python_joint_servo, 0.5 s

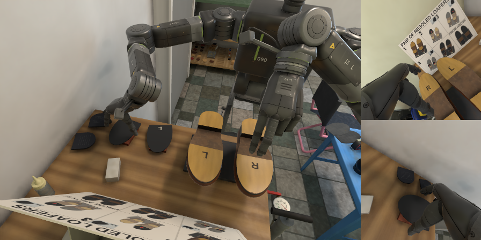R joints 83 57 -78 92 52 -112 121, 503 -439 42, 0 0 -100, -6 -100 0, 96, tips 15 -10 124, 24 103 125, 6 104 126, -9 40 66, -21 39 59. L joints 91 7 -56 92 45 -111 63, 530 -20 230, 0 0 -100, -100 0 0, 96, tips 15 12 123, 23 -106 124, 6 -106 125, -10 -40 66, -21 -39 60. Torso joints 224. Base. Camera 907 -87 578, -68 -23 -70, -36 93 4
right.servo_j([1.442, 0.994, -1.367, 1.612, 0.901, -1.958, 2.120])
right.gripper.move(0.096)
right.move_thumb(0.015, -0.010, 0.124)
right.move_index(0.024, 0.103, 0.125)
right.move_middle(0.006, 0.104, 0.126)
right.move_ring(-0.009, 0.040, 0.066)
right.move_little(-0.021, 0.039, 0.059)
left.servo_j([1.593, 0.119, -0.982, 1.598, 0.793, -1.945, 1.097])
left.gripper.move(0.096)
left.move_thumb(0.015, 0.012, 0.123)
left.move_index(0.023, -0.106, 0.124)
left.move_middle(0.006, -0.106, 0.125)
left.move_ring(-0.010, -0.040, 0.066)
left.move_little(-0.021, -0.039, 0.060)
torso.move(0.224)
base.move(0.000, 0.000, 0.000)

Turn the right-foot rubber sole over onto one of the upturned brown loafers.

right.servo_j([1.401, 0.984, -1.376, 1.592, 0.882, -1.917, 2.138])
left.move_little(-0.021, -0.039, 0.061)
